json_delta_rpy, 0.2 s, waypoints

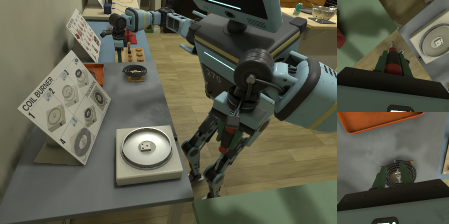R 348 -571 120, 2 0 -100, -37 -93 0, 33. L 402 295 285, 0 0 -100, 28 -96 0, 29. Base. Camera 762 506 681, -46 -61 -64, -84 54 8

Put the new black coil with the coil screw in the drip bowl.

{"right": {"position": {"x": -47.4, "y": 18.8, "z": 0.0}, "rotation": {"roll": -0.6, "pitch": -2.2, "yaw": -0.1}}, "left": {"position": {"x": -0.1, "y": 1.0, "z": -0.2}, "rotation": {"roll": 0.0, "pitch": -0.1, "yaw": -0.1}, "grip": 0.00}, "base": {"forward": 0.1, "left": 0.4, "turn_left": 0.0}}
